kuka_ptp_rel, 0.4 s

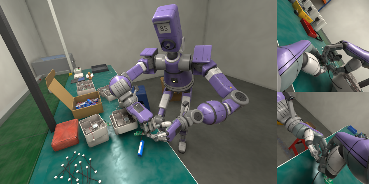R joints 119 16 -59 59 91 -71 -31, 678 16 62, -1 14 -99, 38 92 12, 0, tips 18 36 106, 18 59 108, 6 43 74, -10 40 66. L joints 89 41 -60 97 22 -11 130, 671 20 59, 22 -97 -6, -97 -23 6, 8, tips 14 -43 123, 15 -77 126, 4 -55 124, -10 -40 66. Torso joints 197. Camera 1087 201 479, -79 -42 -45, -42 90 -9

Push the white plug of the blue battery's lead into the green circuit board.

R: PTP_REL {A1 -0.25, A2 0.02, A3 -0.01, A4 0.07, A5 -0.10, A6 0.17, A7 -0.08}
R: GRIP(0.5)
L: PTP_REL {A1 -5.24, A2 -2.36, A3 5.80, A4 2.37, A5 -6.42, A6 -5.65, A7 -1.19}
L: GRIP(0.0)
